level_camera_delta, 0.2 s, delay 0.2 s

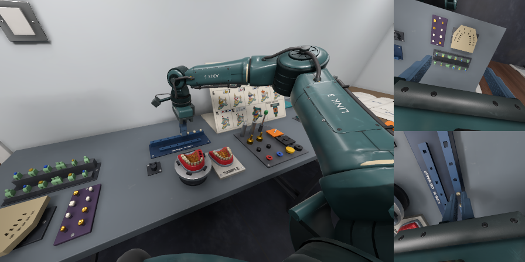R -55 307 431, -1 100 0, -37 0 93, 9. L -384 89 131, 0 100 0, -92 0 -39, 110. Base. Head -23 35. Camera 346, 0 57 82, 100 0 0

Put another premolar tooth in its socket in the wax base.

R501489499500499500497 L500500500
